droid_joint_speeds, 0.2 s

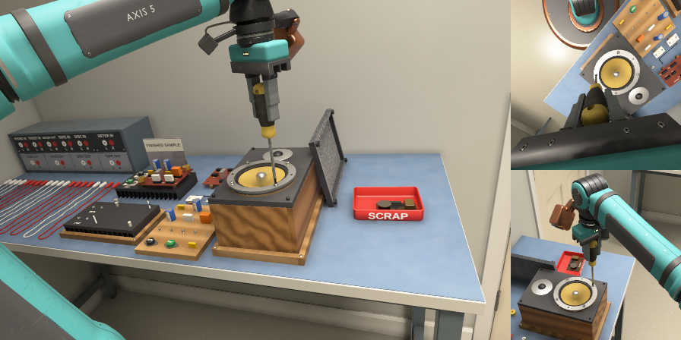R joints 36 -22 102 0 101 -2, 347 -204 306, -1 1 -100, 56 83 0, 33. Camera -232 -413 476, 84 36 -42, 33 -93 -15

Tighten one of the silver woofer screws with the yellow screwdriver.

[0.02, 0.00, 0.00, 0.03, 0.00, 2.06, 0.79]
